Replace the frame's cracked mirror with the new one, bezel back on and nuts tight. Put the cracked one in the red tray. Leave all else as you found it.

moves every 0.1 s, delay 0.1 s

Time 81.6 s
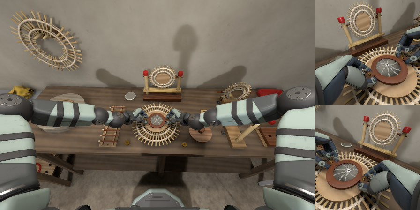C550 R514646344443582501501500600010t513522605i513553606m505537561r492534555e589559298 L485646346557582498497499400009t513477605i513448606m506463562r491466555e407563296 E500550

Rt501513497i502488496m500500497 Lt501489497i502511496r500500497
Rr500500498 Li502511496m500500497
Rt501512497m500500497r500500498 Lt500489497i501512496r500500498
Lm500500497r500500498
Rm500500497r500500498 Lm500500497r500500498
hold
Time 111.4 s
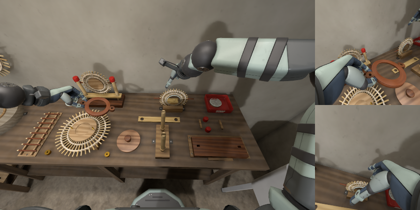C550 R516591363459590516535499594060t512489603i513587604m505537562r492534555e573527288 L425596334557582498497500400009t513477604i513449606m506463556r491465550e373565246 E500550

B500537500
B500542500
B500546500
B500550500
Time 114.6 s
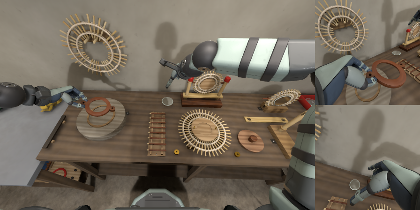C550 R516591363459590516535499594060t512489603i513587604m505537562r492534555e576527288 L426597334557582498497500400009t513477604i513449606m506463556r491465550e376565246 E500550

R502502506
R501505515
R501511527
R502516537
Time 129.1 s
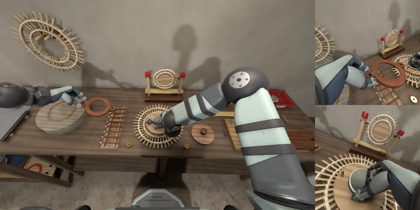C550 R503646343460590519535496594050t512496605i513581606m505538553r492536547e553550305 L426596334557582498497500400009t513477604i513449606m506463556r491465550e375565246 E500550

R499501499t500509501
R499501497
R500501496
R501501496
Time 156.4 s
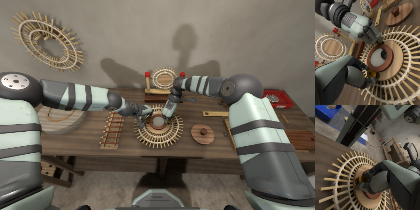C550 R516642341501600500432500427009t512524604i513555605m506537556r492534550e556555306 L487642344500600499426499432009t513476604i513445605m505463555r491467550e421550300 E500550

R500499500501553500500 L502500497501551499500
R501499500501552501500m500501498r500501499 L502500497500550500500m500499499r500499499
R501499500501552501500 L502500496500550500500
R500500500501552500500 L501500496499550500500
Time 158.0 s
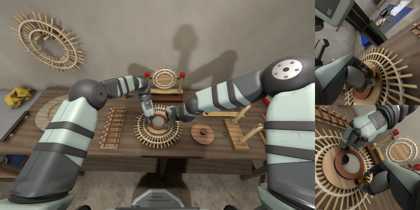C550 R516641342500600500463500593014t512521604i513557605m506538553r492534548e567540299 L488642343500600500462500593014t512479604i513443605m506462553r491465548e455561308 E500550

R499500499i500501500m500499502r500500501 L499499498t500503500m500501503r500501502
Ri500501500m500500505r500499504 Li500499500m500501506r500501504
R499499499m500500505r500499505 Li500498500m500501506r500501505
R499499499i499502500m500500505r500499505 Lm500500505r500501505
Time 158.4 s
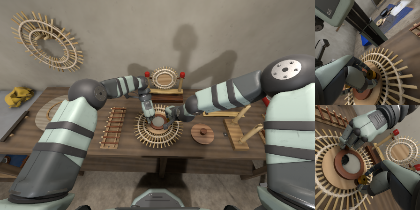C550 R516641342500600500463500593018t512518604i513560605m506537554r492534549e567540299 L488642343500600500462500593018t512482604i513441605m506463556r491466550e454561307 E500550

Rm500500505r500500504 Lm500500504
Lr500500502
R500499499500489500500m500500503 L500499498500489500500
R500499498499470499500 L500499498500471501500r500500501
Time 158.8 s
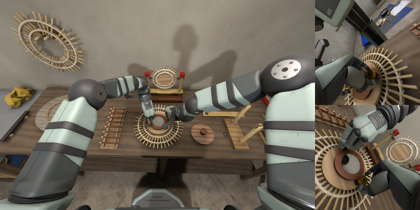C550 R516641342500600500463500593019t512517604i512561605m506537561r492533555e567540299 L488642343500600500462500593019t512482604i513439605m506464561r491467554e454561307 E500550

R500499498500455500500 L500498499500457501500
R499499498500449501500 L500499499500452500500
R499500499500448500500 L500499500500451500500e452492492
R499499499501447500500 L499498500500451500500
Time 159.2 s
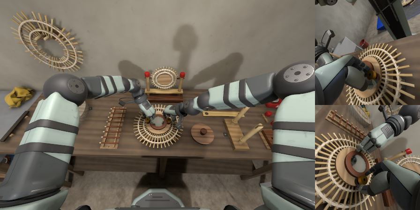C550 R516641342500600499419500559019t512517604i512561605m506537562r492534555e575542298 L488642343500600500420499560019t512483604i513439605m506464562r491467555e440555306 E500550

R499499498500447500500 L498498500500451500500
R499499497500447500500 L499499500501450500500
R500500497500447500500t500503500i500498500 L500499500501450501500t501497500i500501500
R500500497499447500500t500505500i500496500 L500499500500450501500t501495500i500503500e485499494
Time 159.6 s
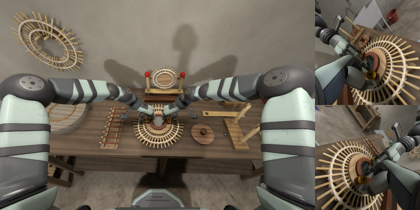C550 R516641342500600501401500486019t512517604i512561605m506537562r492534555e570547302 L488642343500600500400500491019t512483604i513439605m506464562r491467555e423552301 E500550

R501500497499447499500 L500499501500450500500
R500499498500447500500t500505500i500496500 L499500500501450500500t500496500i500503500
R500499498500447500500t500501500i500496500 L499499500501450501500t500501500i500503500
R501499497499448500500t500499500i500496500 L500499499501450501500i500503500
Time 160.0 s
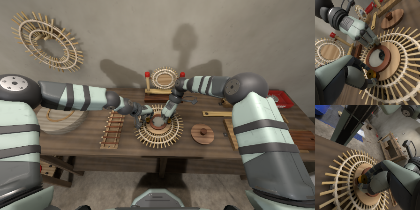C550 R516642342500600501439500421013t512521605i512558605m506537562r492534555e554557306 L487642343500600499432500427014t513479604i513441605m506464562r491467555e421551300 E500550

R501499497499457499500t501504499 L501499500501459500500i500503501
R501499498500476499500t501509498i501494498m500500498r500500498 L501498500501477500500t500499500i500499500e523501506
R501499498500501500500t501512497i502492497m500500497 L500499500500500500500t500494499i500503499r500499499
R500499498500529500500r500500497 L500500499500526501500t501488498i501509498m500500498r500500498
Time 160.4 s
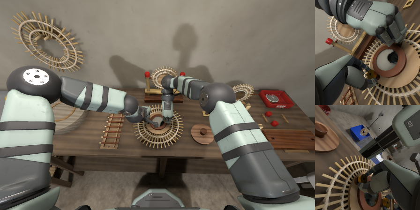C550 R516642341500600500493500400010t513523604i513555605m506537561r492534554e542564307 L487641344500600500481500402014t512479604i513443605m506464562r491467555e432549303 E500550

R500499499501547500500t501512497i502490498m500500497 L500500499500543500500t501485497i501512497m500500497r500500497
R501499499501553500500r500500498 L501499499500550500500t500488497i501510497
R501499498500553500500t502512497i501490497m500500497r500500498 L502499499500551499500t500488497i502511497m500500497r500500498
R501499499500553501500t503513497r500500498e543481492 L502499499500552499500r500500498e492511500
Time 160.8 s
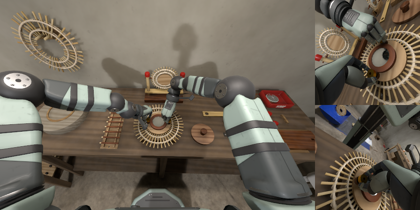C550 R516642342501600501434501425010t512523604i514554605m506537558r492534552e557554306 L487642344499600500429499430009t513476604i513445605m506463559r491466552e420551300 E500550

R501500499500553501500 L502499498500551499500m500500497r500500498
R501499499500553500500m500500498r500500498 L502500498500551499500r500500498
R500499499500552500500 L502500497500551499500
R500499499501552500500e524489489 L501500497500550499500m500500498r500499498
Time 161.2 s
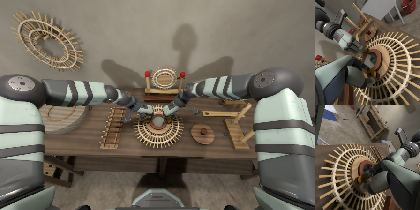C550 R516641342501600500401501483010t511523604i514554604m506537556r492534550e570548302 L488641344500600500401500488009t513476605i513445605m506463556r491466550e423552301 E500550

R500499499501552500500t504514496m500500498r500501499 L501500496500550499500
R499500499501553500500 L500500496500550500500
R499499499501553500500 L500501496499550500500m500499498r500499498
R499499499501552500500 L500501496499549500500
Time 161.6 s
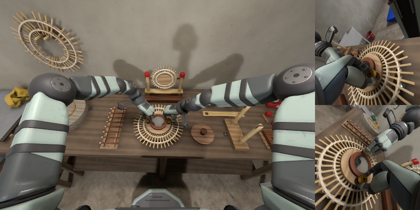C550 R516642342501600500423501564009t511524604i514554604m506537553r492534548e575542298 L487641343500600501423500564009t513476605i513445605m506463554r491465548e444557307 E500550

R498499499501543500500t503508498i500494498 L500500496500541500500t500493498i501506498m500500499r500500499
R498499499501525500500t500501500i500499500 L499500496500524500500t500499500i500501500m500501501r500501501
Rt500499500i501500500 L499501497500509500500t500501500i500499500
Rt500499500i501500500
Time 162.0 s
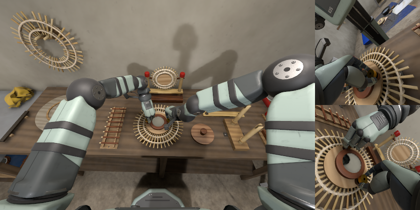C550 R516641342500600500463500593011t511523604i513555605m506537553r492535548e567539299 L488641343500600500462500592011t513478605i513445605m506463554r491465548e455561307 E500550

R499500500500500500500t500499500i500501500 Li500499500
Rt501499500 Lt500500499i500498500
Rt501496500i500504500 Lt500503500i500496500
Ri500502500 Lt500505500i500495500m500500504r500500503
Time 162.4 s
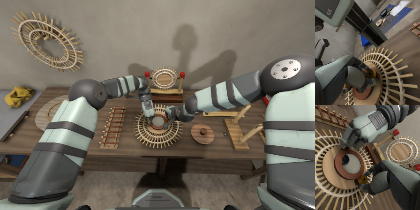C550 R516641342500600500463500593013t511521605i514556605m506537553r492535548e566540299 L488642343500600500463500593013t513479604i513443605m506464554r491466548e455561307 E500550

Ri500501500 Lm500500505r500501505
Rt501498500i500501500m500499504r500499503 Lt500502500m500500505
R500499499500488500500t501499500i499502500m500500505r500499505e513505500 L500499498500488500500m499500504r500500504
R499499498500468500500m499501506 L500498498500469501500m499500503
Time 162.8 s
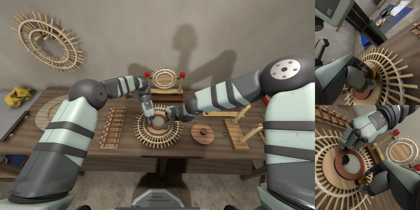C550 R516642342500600500462500592017t512517604i514558605m506536555r492534550e566540299 L488642343500600500461500592019t513483605i513439605m506464559r491467553e455561307 E500550

R500499498500454500500i499502501m499500505r500500504 L499498499500456501500r500500502
R499499498500448500500m500500504r500500503 L499499499500451500500
R499499499500447500500m500500502 L499499500500450500500m500500501e451493492
R499499499500447500500m500500502 L499498500500450500500
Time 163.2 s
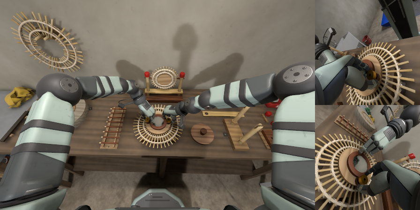C550 R516642342500600500413500549019t512517604i513561606m505537561r492534555e575543298 L488642343500600500414500551019t513483605i513439605m505464561r491467555e439556306 E500550

R499500498500447500500 L499499500501451500500
R500500497500447500500 L499499500501451500500
R500499497500447500500t500504500i500495500 L500499500500450501500t500496500i500502500
R500499497499447500500t500505500i500493500 L500499500500450501500t500495500i500504500e486499494
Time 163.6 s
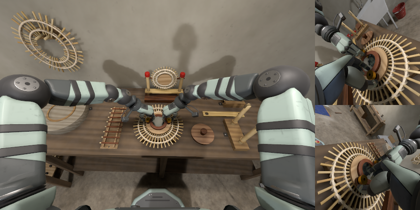C550 R516642342500600501403500475019t512517604i513561606m505536562r492534555e570548302 L488642343500600500402500481019t513483605i513439605m505464562r491467555e423553301 E500550

R500500497499447500500t500505500 L500499501501450500500t500495500
R500500498500447500500t500505500 L499499501501450500500t500495500i500504500
R500499498500448500500t500503500i500496499 L500499500501450501500t500501500i500504500
R501499497500448499500t501506498i501491497m500500498r500500499 L500499499500450501500t500499500i499500500
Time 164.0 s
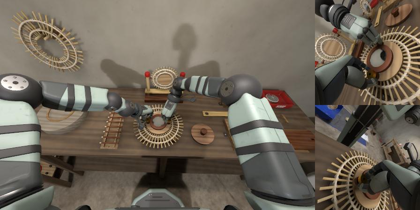C550 R516642341500600501448500414012t512522605i513556606m505536562r492534555e554557307 L488642343500600499440500420013t512479605i513443605m505464562r491467555e421551300 E500550

R502499497500458499500m500500497r500500497 L501498500501460500500t500494499i500504499m500499500e537498510
R501499498500478500500t500506498 L500498500501479500500t501489497i501509497m500500498r500500498
R501499499500504500500t499508498i501492498m500500497 L500500499500503500500t501486496i501512497m500500497
R501499499500531500500r500500498 L500500499500528500500r500500497
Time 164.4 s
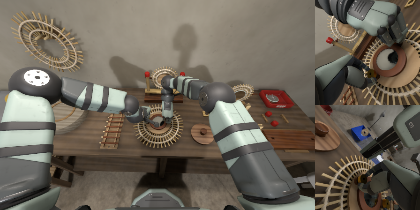C550 R516642341500600500493500400011t513522604i513553605m505537560r492534553e541563307 L487642343500600500480500402010t512477604i513445605m505464561r491467554e432549303 E500550

R501499499500548500500m500500497r500500498 L501499499500544500500m500500497
R500499499500553500500t502509498r500500498 L501499499500550500500i502511497r500500498
R500499499500553500500i501491498m500500497r500500498 L502499499500551499500t500489497m500500497r500500498
R501499498500553500500t503510498r500500498e543481492 L502500499500551499500r500500498e493511501
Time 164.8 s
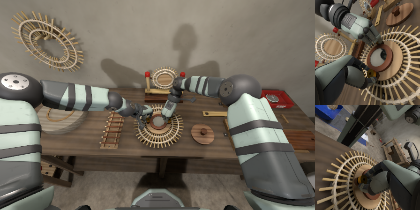C550 R516642341501600500426501433010t511522604i513553605m505537556r492534550e558554306 L488642343500600500421499438009t513476604i513445605m505464557r491467551e420551299 E500550

R501499498500553500500m500500498r500501498 L502500498500551499500
R501499499501552500500t503512497i501491497m500500498 L502500497500551499500m500500498r500499498
R501499499501552501500m500501498r500501499 L502500497500550499500
R501499499501553501500r500501499 L501500497500550500500
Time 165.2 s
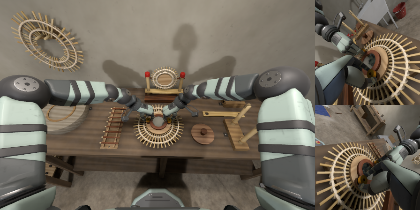C550 R516642342501600500400501503010t511521604i513552605m505537554r492535548e573547300 L488642344500600500400500507009t513476604i513445605m505464555r491466549e426554302 E500550

R501499498500553500500t504512497 L501500496500550500500m500499498r500499498
R500499498500552500500t504513497i502489497 L501500496500550500500
R500499498500552500500i502488496r499501499e490494500 L500500496500550500500
R499499498500551500500 L500501496500549500500
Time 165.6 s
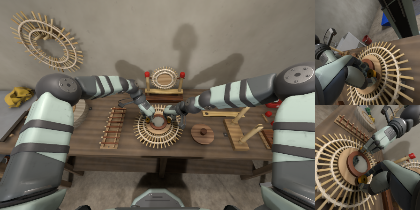C551 R516642342500600500424500565010t511523604i513553605m505538553r492535548e576543298 L488642343500600501425500566010t513476604i513445605m505463553r491465547e439556306 E500550

R499499498501542500500t502507499i501493498 L500501496499540500500t500493499i501506499r500499500
R498499499501523500500t500501500i500499500r501499501 L499500496499522500500t500499500i500501500r500500501
R498499499500507499500t500499500i500501500 Lt499500500i500499500
R498499499500501499500t500499500 Lt500500499r500501500
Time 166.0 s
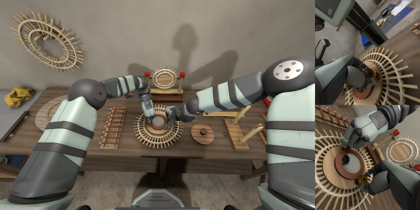C550 R516642342500600500463500593012t510522604i513554606m505538553r491536547e568540299 L488641343500600500462500592011t513478605i513445605m505463553r491465548e454561307 E500550

Rt501499500i500501500 L500501497500500500500i500498500
Rt501499500 L500500498t501500500
Rt501495500i500504500 Lt501502500i500496500
Rt502494500i500506500m500498503r500499503 Lt500502500i500497500
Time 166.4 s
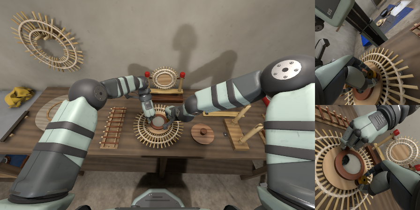C550 R516641342500600500463500593015t511519604i513556606m505538553r492535548e567540299 L488642343500600500462500593015t513480604i513443605m505463553r491465547e455561307 E500550

Rt502496500m500499506r500499505 Lt500502500
Rt501499500m500499506
R500500498500488500500t501502500m500500505r499500504 L499499499500488500500t500501500i500499500m500501504r500500503
R500500498500468500500t500502500m500500504r499500503 L500499499500469501500m500501506r500501505
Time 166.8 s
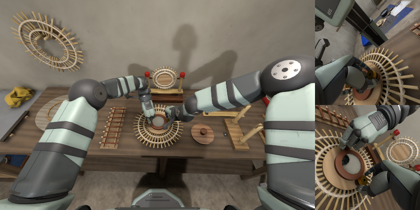C550 R516641342500600500461500592020t512516604i513561606m505536559r492534552e567540299 L488642343500600500461500592018t513482604i513441605m505463553r491465547e455561307 E500550

R500499499500454500500 L500499499500456501500i500499500m500501506r500500506
R500499499500449500500e520513500 L500499499500452501500i500499500m500500505r500500505
R499499499500447500500 L499498500501450500500r500500503
R499499498500446500500 L499498500501450500500e453496490
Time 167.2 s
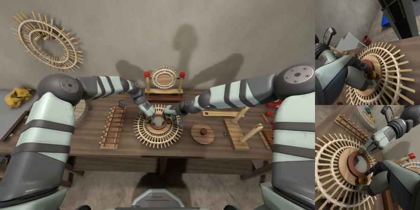C550 R516642342501600500409501541019t512517604i513561606m505536562r491534555e576544298 L488642343499600500410500543018t513482604i513439605m505464561r491466554e434555305 E500550

R499499498500447500500 L499498500500450500500m500499502r500500501
R499499498500447500500 L499499500500451500500
R500500497499447500500t500503500i500495500 L499499500501450500500t500497500i500502500
R500500497499447500500t500505500i500494500 L500499500501450501500t500496500i500504500
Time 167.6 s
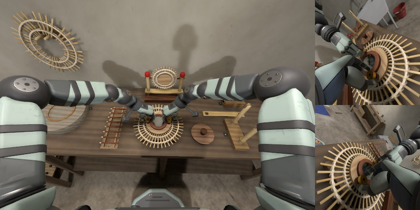C550 R516641342500600501403501475019t512517604i513561606m505536562r491534555e570548302 L488642343500600500402500480019t513482604i513439605m505463562r491466555e422554301 E500550

R501500497499447500500i500494500 L500499500500450501500e497498498
R501499497500447500500t500504500 L500499501501450500500t500496500i500504500
R500499498500448500500t500501500i500497499 L499499500501450500500t500501500i500504500
R500499498500448499500t500506499i501492498m500500499r500500499 L500499500501450501500t499500500i499500500
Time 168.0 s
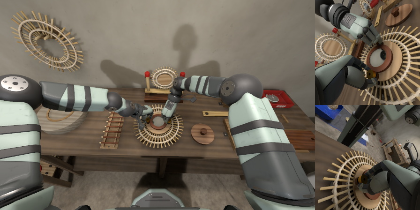C550 R516641341500600501457500410012t513521605i513556606m505536562r491534555e550559307 L488642343500600500448500415013t513478604i513443605m505463562r491466555e423551301 E500550

R501499497500459499500t500508498i501490497m500500497r500500497 L500499500501461500500t500495499i500504499m500500499
R502499498500478500500 L500499500501478500500t500489498i501509498m500500497r500500498
R501499498500504500500t500509498i501491498m500500497 L500499499500503500500t501487497i502512497
R501499498500531500500i501490498m500500497r500500498 L501500499499528500500t501490498i501508498m500500497r500500498e470506494
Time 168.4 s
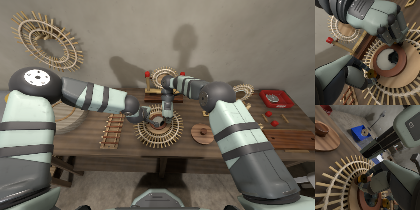C550 R516642341500600500489500401010t513522604i513554605m506536559r491534552e542562307 L487642344500600500477500403010t512477604i513445605m505463560r491466554e432549303 E500550

R501499499500547500500t501510497i502490497r500500498 L501500499499544500500t501489497i501509497m500500497r500500498
R501499499500553500500t503511497i502490497m500500497r500500498 L501499499500550500500t501489497i502510497r500500498
R501499499500554500500r500501498 L502499499501551499500t500488497i502512497m500500497r500500498
R502499499500554500500t503513497i501489497m500500497r500501498e544482492 L502499498501551499500r500500498e494510501
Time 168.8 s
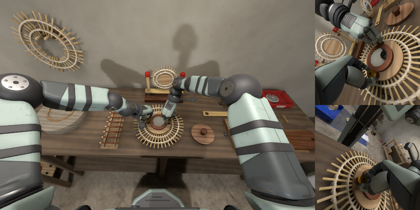C550 R516642341501600500426501433010t511522604i513553605m506536555r491534550e558554306 L488642344500600500421500439010t514476604i513445605m505463557r491466552e419552299 E500550

R502499499500553501500t504513497r500501498 L502499498500551499500t499490498i501510498m500500498r500500498
R501499498500553501500m500501498r500501498 L502500497500551500500t499494499i501506499m500500498r500499498
R501499498500553500500t504512497i502489496 L502500497500550500500t499495499i501505499r500499498
R501499498500553500500t504511498i502490497m500501499r500501499 L501500497500550500500t499493498i501506498
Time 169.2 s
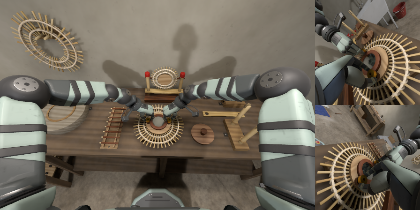C550 R516642342500600500400500503010t511522604i513553605m506537553r491536547e574547300 L488642343500600501400500507011t513477605i513445605m505463554r491465549e425554302 E500550

R500500498500553500500t504509498i501492497 L500500496500550499500t500491498i501507498r500499498
R500499498500553500500t504510497i501491497 L500501496499550499500t500490497i501509497m500499499
R500499497501553500500 L500501496499550500500t500489497i502510497
R499500497501552500500t504512497i502489497e477493504 L500500496500549500500t500487497i502511497
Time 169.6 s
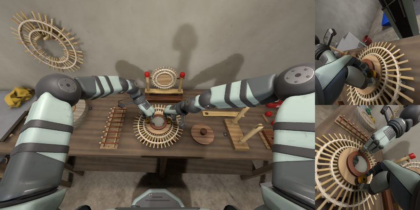C550 R516642342500600500431500572010t512523604i513554605m506538553r491536547e575542298 L488642343500600500431500572010t513477604i513446605m505462553r491464547e444557307 E500550

R498499498501541500500t502506499i501494499 L500500496500539500500t500493498i501506498
R498499498500523500500t500500501i500499500 L500500496500522500500t500499500i499500500m500501500
Rt500499500i500501500 L499501497t500501500i500499500
Li500498500
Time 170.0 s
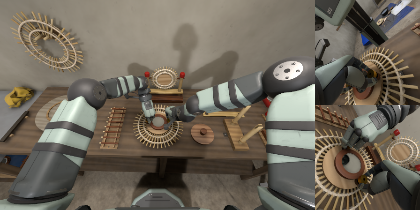C550 R516642342500600500463500593012t511521605i513554606m506537553r491536547e569541299 L488642343500600501462500592012t513478605i513445605m505462553r491464547e454560307 E500550

Rt501499500i500501500
Lt500501500i500498500
Rt501495500i500504500 L500499498500500500500t500504499i500496500
Ri500505500m500499504r500499504
Rt501497500i500505500m500498506 Lt500503500
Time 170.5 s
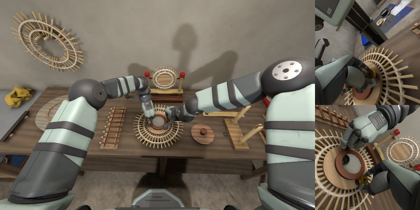C550 R516642342500600500463500593015t512520604i513556606m506537553r491536547e568541299 L488642343500600500462500592015t513481605i513443605m505463553r491464547e455561307 E500550

Rm500499507r500499504 Li500498500m500500504r500501503
R500499499500486500500m500500505r500499504 L500499499500486500500m500500505r500502505
R500499499500466500500m500501504r500499504 L500499499500467501500t500499500m500500505r500502506
R500499499500453500500 L499499499500455501500t500499500i500499501m500500505r500501505
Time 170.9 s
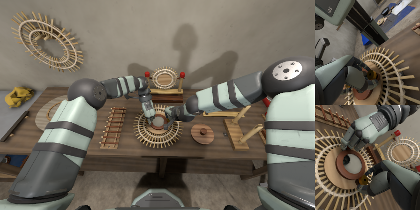C550 R516642342500600499456501590019t512517604i513561606m506536560r491535552e570541299 L488642343500600500455500590020t513484605i513440605m505463556r491465550e453560307 E500550

R499499499501448500500 L499499499500452500500m500500504
R499499498501447500500r500500501e505514505 L499498500500451500500m500500503r500500502e450495492
R499499498500447500500 L499498500500450500500
R500500498500447500500 L499499500501450500500m500500501
